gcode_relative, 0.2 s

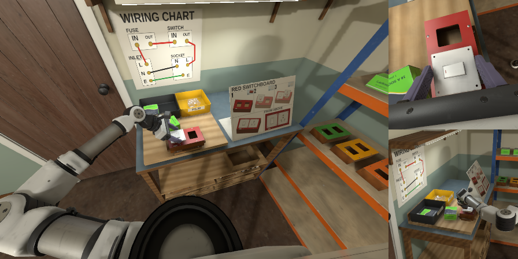R 673 27 106, 12 -65 -75, -99 -17 -1, 74. Base. Camera 249 -9 599, 67 -8 -74, -12 -99 0

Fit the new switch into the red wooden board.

G91 G1 X0.9 Y-0.4 Z-10.9 A0.0 B0.0 C0.0 S65.5
